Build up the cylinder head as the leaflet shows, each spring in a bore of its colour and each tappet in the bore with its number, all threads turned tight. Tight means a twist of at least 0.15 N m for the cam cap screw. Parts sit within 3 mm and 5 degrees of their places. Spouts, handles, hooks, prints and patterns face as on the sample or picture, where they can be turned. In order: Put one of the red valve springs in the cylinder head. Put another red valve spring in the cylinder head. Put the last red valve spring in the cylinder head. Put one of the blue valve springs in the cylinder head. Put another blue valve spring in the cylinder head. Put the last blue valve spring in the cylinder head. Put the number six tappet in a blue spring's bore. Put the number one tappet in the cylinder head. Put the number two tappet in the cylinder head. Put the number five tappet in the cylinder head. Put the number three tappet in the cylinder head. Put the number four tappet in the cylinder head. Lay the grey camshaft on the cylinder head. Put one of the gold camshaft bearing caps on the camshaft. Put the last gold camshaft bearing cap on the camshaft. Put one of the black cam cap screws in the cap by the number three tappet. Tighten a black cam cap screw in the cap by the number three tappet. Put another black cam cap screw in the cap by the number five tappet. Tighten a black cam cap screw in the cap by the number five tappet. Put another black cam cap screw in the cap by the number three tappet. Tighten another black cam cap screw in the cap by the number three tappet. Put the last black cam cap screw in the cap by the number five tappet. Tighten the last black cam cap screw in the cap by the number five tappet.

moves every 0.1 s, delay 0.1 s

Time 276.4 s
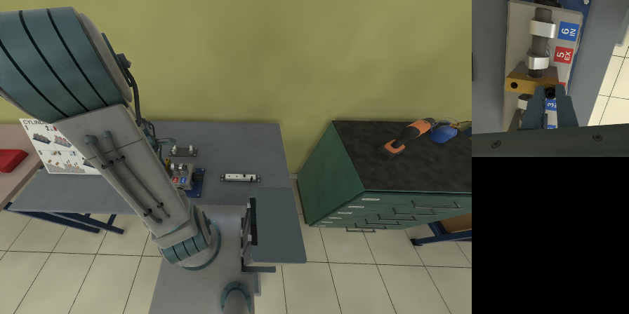C554 R420647341500600500512500401012e455522294 E411554

R500500501500559500500
R500500501500559500500
R500500501500560500500
R500500501500560500500
R500500501500560500500e498500500
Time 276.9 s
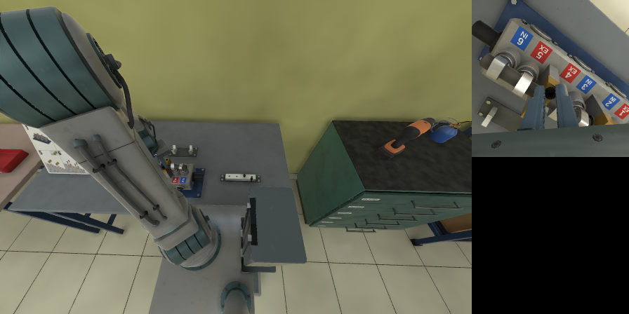C554 R420647341500600500417500444012e452521293 E411554

R500500501500560500500
R500500501500560500500
R500500501500560499500
R500500501500560499500
R500500501500560500500
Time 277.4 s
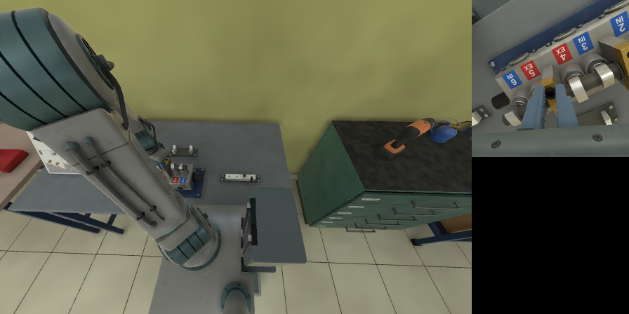C554 R420647341500600500413501550012e450522292 E411554

R500500501501560500500
R500500501501560500500
R500500501501560500500
R500500501500560500500
R500500501500560500500e498501498
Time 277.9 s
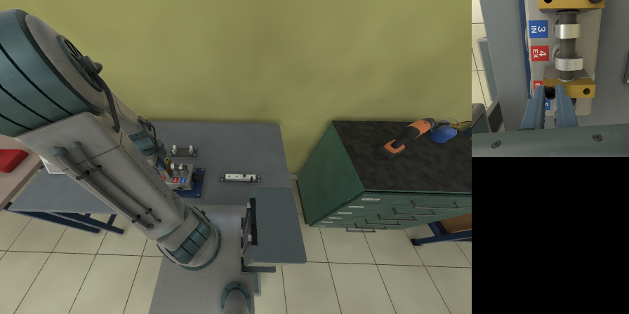C554 R420647341500600500506500600012e448522290 E411554

R500500501500559499500
R500500501501555499500
R500500501501535500500
R500500500500513500500
R500500500500502500500
